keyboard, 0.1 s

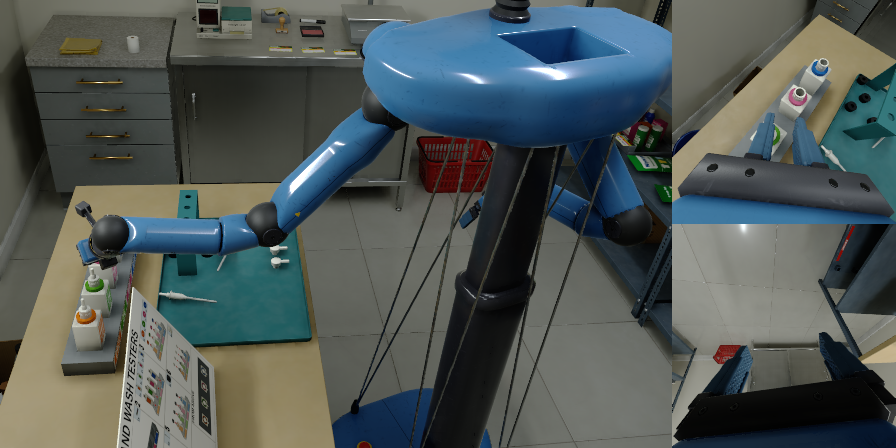R 479 1031 1510, -22 85 47, -90 0 -43, 94. L -484 958 1165, -40 72 57, 82 0 58, 28. Base. Camera 1160, 4 58 81, 100 -7 0

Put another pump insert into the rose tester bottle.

L> d7 f3 w12 k1 e2 l1
